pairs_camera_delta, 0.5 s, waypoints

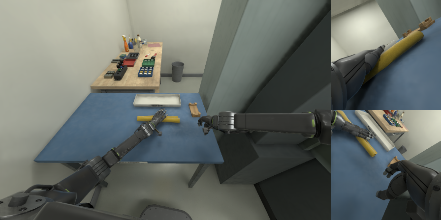R 205 104 605, 0 71 70, -19 -69 70, 47, tips 12 9 104, 20 69 105, 5 70 105, -8 34 55, -18 33 50. L -20 84 811, 34 29 90, -26 94 -20, 24, tips 47 -87 63, 22 -119 83, 4 -129 85, -15 -121 82, -34 -102 74. Base. Camera 606, 0 -71 -70

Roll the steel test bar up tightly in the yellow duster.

R: position x=+0 y=-1 z=+2 rotation rx=-0.1 ry=+0.0 rz=+0.0 grip=+1 thumb thumb_x=+0 thumb_y=+0 thumb_z=+0 index index_x=+0 index_y=+0 index_z=+0 middle middle_x=+0 middle_y=+0 middle_z=+0 ring ring_x=+0 ring_y=+0 ring_z=+0 little little_x=+1 little_y=+0 little_z=-1 | L: position x=+0 y=-16 z=+22 rotation rx=-0.5 ry=+0.4 rz=-0.7 grip=-1 thumb thumb_x=+1 thumb_y=+0 thumb_z=+0 index index_x=+0 index_y=-2 index_z=-2 middle middle_x=+0 middle_y=+0 middle_z=+0 ring ring_x=+0 ring_y=+1 ring_z=+0 little little_x=+0 little_y=-2 little_z=-3 | base forward=+0 left=+0 turn_left=+0.0
